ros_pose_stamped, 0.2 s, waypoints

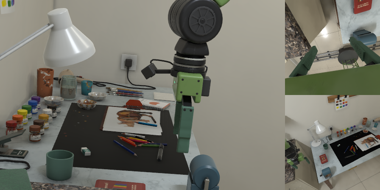R 833 174 231, 0 0 -100, 0 -100 0, 104. Base. Camera 936 1105 530, -2 -97 -23, -100 0 9
pose: {position: {x: 0.8329, y: 0.1741, z: 0.2308}, orientation: {x: 1.000, y: 0.000, z: 0.000, w: 0.001}}
gripper: {position: 0.1040}
base: {forward: 0.0000, left: 0.0000, turn_left: 0.000}

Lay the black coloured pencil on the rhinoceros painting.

pose: {position: {x: 0.8330, y: 0.1731, z: 0.2311}, orientation: {x: 1.000, y: 0.000, z: 0.000, w: 0.000}}
base: {forward: 0.0000, left: -0.0206, turn_left: 0.000}
